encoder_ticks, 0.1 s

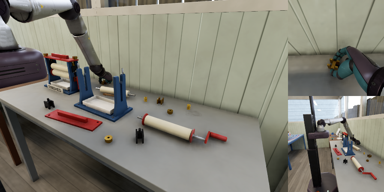R joints -21 84 -2 64 -7 -20 59, 708 285 23, 18 59 -79, 96 -29 0, 39, tips 15 20 124, 24 74 125, 7 74 125, -10 40 66, -21 39 60. Torso joints 828. Base. Camera -84 -565 397, 78 48 -40, 53 -85 2
1807,3007,2029,2781,1971,1821,2719,39,15,20,124,24,74,125,7,74,125,-10,40,66,-21,39,60,828,0,0,2048

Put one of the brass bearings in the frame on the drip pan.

1803,3014,2027,2772,1978,1822,2717,41,15,19,124,24,74,125,7,75,125,-10,40,67,-21,39,60,828,0,0,2048
